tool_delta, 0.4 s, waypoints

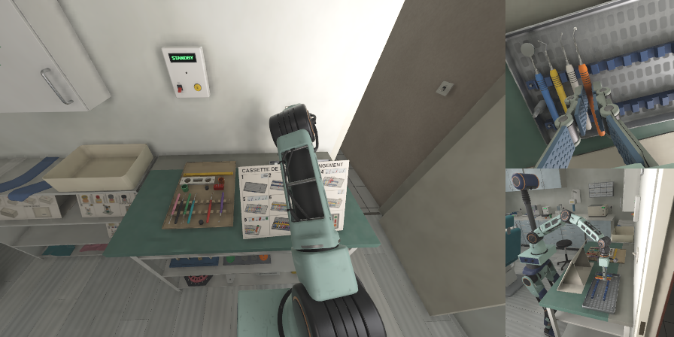R 209 622 660, 0 100 0, 100 0 4, 10. Base. Camera 682, 0 69 72, 100 0 0

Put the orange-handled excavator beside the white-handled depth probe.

R500502517500501499497
